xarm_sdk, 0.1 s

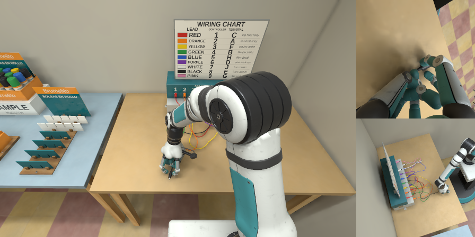R 403 217 851, -32 8 -95, -7 99 11, 27, tips 0 25 106, 27 -9 146, 17 23 147, 4 -11 124, 23 9 78. Base. Head 0 45. Camera 23 188 1557, 71 0 -71, 0 -100 0
arm.set_servo_cartesian([403.3, 217.1, 850.6, 173.6, -17.9, -174.1])
arm.set_gripper_position(147)
arm.move_thumb(0.0, 24.7, 105.6)
arm.move_index(27.1, -9.0, 146.4)
arm.move_middle(16.7, 23.3, 146.5)
arm.move_ring(4.2, -10.8, 124.1)
arm.move_little(23.4, 9.3, 78.5)
base.move(0.0, 0.0, 0.0)
head.move(0.1, 45.0)

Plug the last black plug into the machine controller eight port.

arm.set_servo_cartesian([400.1, 218.0, 849.6, 173.5, -17.9, -174.0])
arm.set_gripper_position(188)
arm.move_thumb(0.0, 27.8, 99.2)
arm.move_index(27.2, -9.1, 146.4)
arm.move_middle(16.9, 23.9, 146.7)
arm.move_ring(12.0, -16.9, 112.7)
arm.move_little(21.1, 6.9, 91.7)
